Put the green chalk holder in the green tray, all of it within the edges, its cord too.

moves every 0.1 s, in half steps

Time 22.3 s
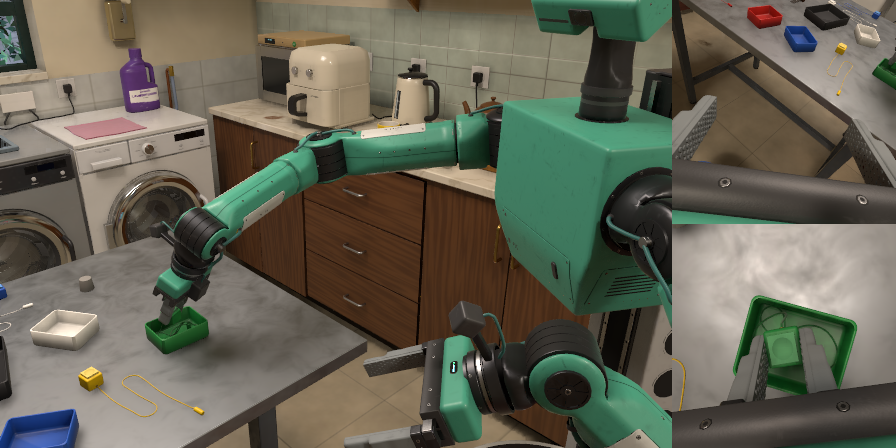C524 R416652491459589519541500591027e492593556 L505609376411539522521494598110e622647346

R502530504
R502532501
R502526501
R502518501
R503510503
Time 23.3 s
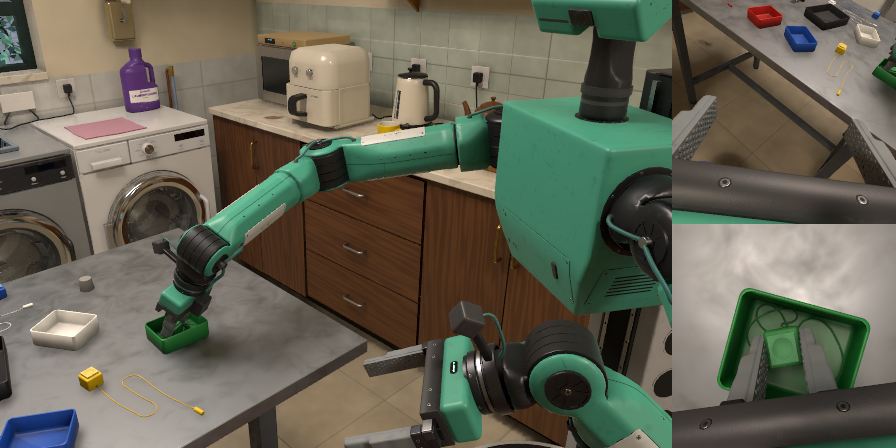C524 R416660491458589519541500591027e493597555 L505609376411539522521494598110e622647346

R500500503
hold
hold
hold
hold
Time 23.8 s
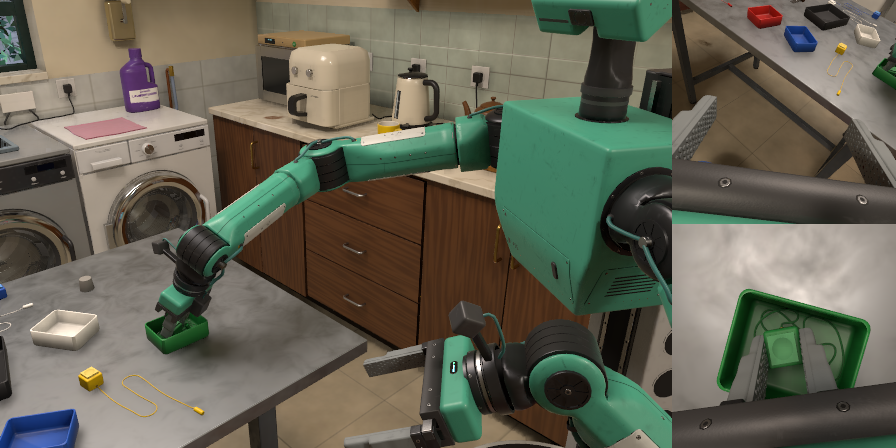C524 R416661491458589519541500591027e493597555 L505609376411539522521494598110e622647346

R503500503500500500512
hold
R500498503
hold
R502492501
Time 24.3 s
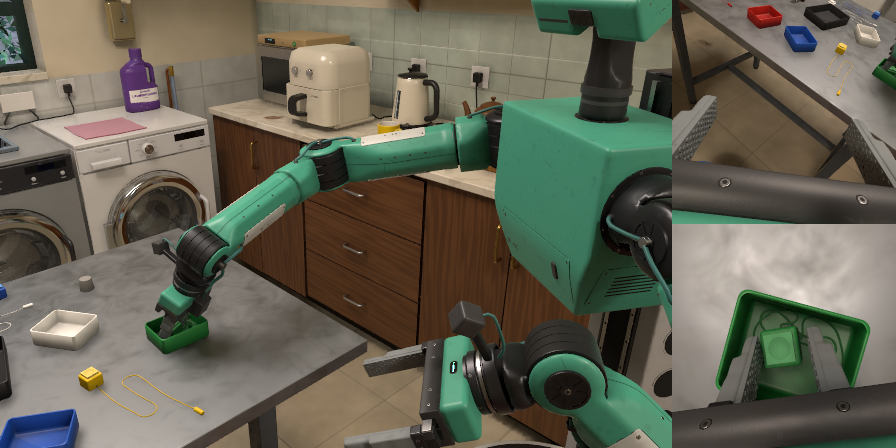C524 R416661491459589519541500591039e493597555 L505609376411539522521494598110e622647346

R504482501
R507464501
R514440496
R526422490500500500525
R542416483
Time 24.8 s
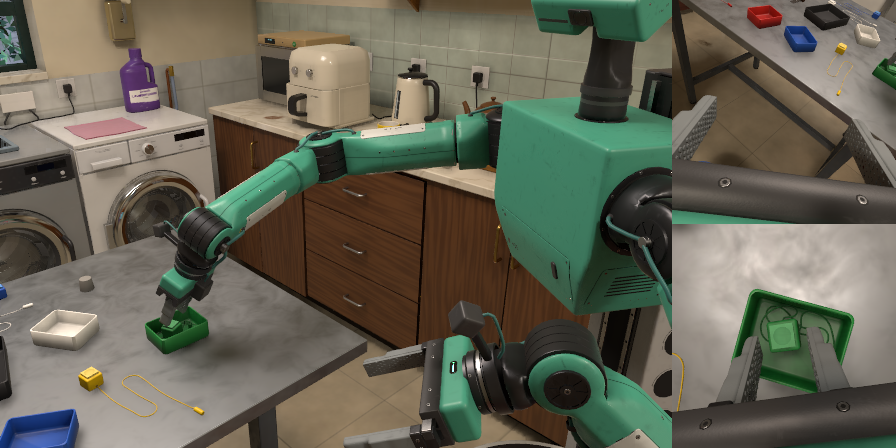C524 R419649490458589519541500591040e492592557 L505609376411539522521494598110e622647346

R558422478500500500540e498460509
R564436475500500500521
R559448476500500500504
R544466482
R527482489
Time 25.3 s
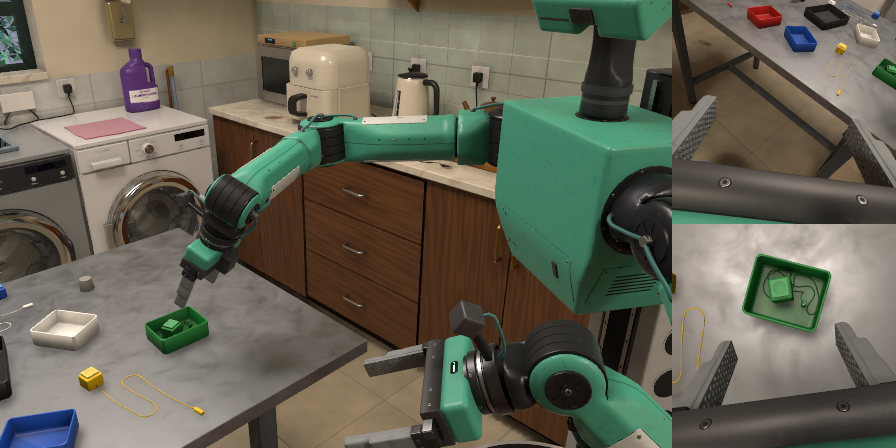C524 R433634484458589518540500591084e492584559 L505609376411539522521494598110e622647346

R513494497
hold
hold
hold
hold
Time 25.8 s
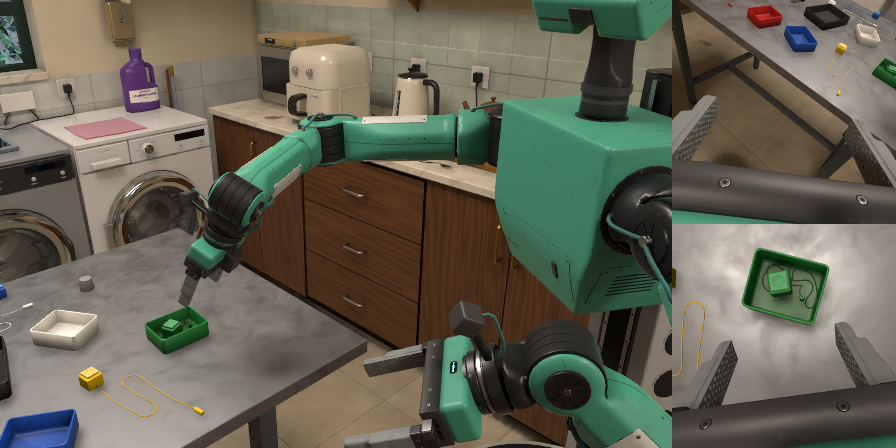C524 R434633483458589519540500591084e492584559 L505609376411539522521494598110e622646346

R503498503
hold
hold
hold
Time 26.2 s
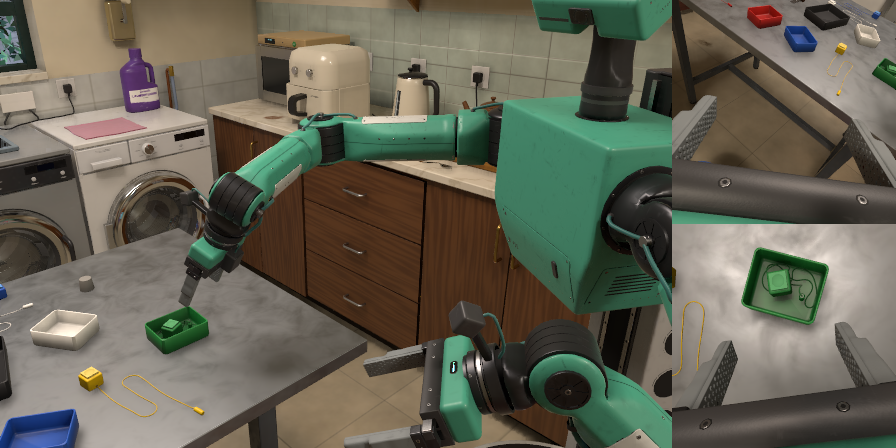C524 R434633483458589519540500591084e492584559 L505609376411539522521494598110e622646346

hold
hold
hold
hold
hold
hold
hold
hold
R502498501
done
